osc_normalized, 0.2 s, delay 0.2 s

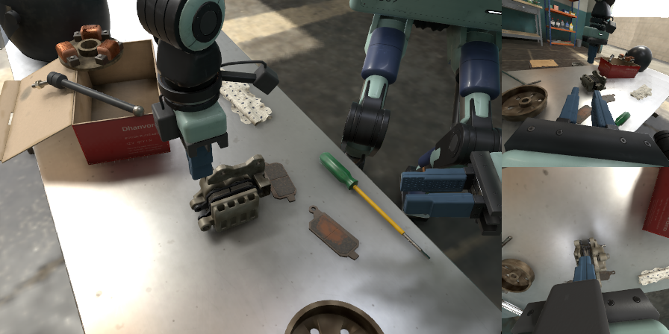R 472 -332 123, 0 0 -100, -76 -65 0, 0. L 447 -55 136, 15 -97 -18, -99 -15 0, 26. Camera 810 -172 529, -65 -17 -74, -27 96 1

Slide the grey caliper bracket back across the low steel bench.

[-0.149, 0.130, 0.002, -0.119, -0.101, -0.001, 0.58, 0.000, 0.000, 0.000, 0.000, 0.000, 0.000, 0.45]
